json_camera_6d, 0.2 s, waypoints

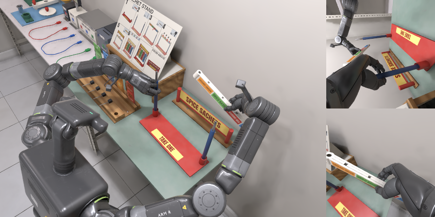R 254 -8 959, -52 27 81, 62 -54 57, 15, tips 15 32 124, 24 62 125, 6 62 125, -10 43 56, -21 40 53. L -37 -89 1137, 64 8 76, -56 -63 54, 17, tips 15 -31 125, 24 -62 126, 7 -63 125, -10 -42 57, -22 -40 53. Base. Camera 1003, 5 -66 -75
{"right": {"position": [0.254, -0.008, 0.959], "rotation": [-0.592, -0.798, -0.113, 0.617, -0.540, 0.573], "gripper": 0.015, "thumb": [0.015, 0.032, 0.124], "index": [0.024, 0.062, 0.125], "middle": [0.006, 0.062, 0.125], "ring": [-0.010, 0.043, 0.056], "little": [-0.021, 0.040, 0.053]}, "left": {"position": [-0.037, -0.089, 1.137], "rotation": [-0.518, 0.776, 0.360, -0.563, -0.626, 0.539], "gripper": 0.017, "thumb": [0.015, -0.031, 0.125], "index": [0.024, -0.062, 0.126], "middle": [0.007, -0.063, 0.125], "ring": [-0.010, -0.042, 0.057], "little": [-0.022, -0.040, 0.053]}, "base": [0.000, 0.000, 0.000]}

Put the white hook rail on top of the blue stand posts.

{"right": {"position": [0.199, -0.043, 0.951], "rotation": [-0.626, -0.778, 0.048, 0.662, -0.499, 0.559], "gripper": 0.000, "thumb": [0.017, 0.048, 0.119], "index": [0.023, 0.055, 0.122], "middle": [0.006, 0.055, 0.121], "ring": [-0.011, 0.044, 0.055], "little": [-0.020, 0.040, 0.053]}, "left": {"position": [-0.039, -0.089, 1.136], "rotation": [-0.516, 0.777, 0.361, -0.564, -0.625, 0.540], "gripper": 0.032, "thumb": [0.015, -0.021, 0.124], "index": [0.024, -0.073, 0.125], "middle": [0.007, -0.073, 0.125], "ring": [-0.010, -0.040, 0.060], "little": [-0.021, -0.039, 0.056]}, "base": [0.000, 0.000, 0.000]}
